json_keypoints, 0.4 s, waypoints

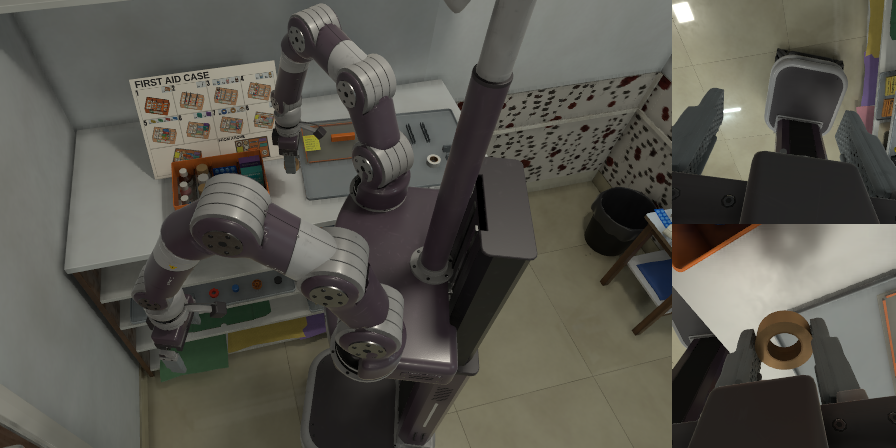R 306 -424 128, -2 3 -100, 5 -100 -3, 43. L 420 179 212, 0 0 -100, 0 -100 0, 94. Base. Camera 93 567 1168, 5 -60 -80, -99 -11 2
{"right": {"points": [308.6, -427.8, 247.8, 304.6, -393.1, 128.8, 307.7, -455.6, 127.0]}, "left": {"points": [419.8, 178.4, 331.9, 419.7, 121.7, 211.7, 419.7, 235.7, 212.1]}, "base": [0.0, 0.0, 0.000]}

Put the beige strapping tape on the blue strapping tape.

{"right": {"points": [411.3, -376.2, 236.8, 400.4, -346.5, 118.2, 417.6, -395.0, 115.7]}, "left": {"points": [419.8, 178.9, 331.9, 419.4, 122.1, 211.8, 419.4, 236.1, 212.0]}, "base": [0.2, 0.0, 0.000]}
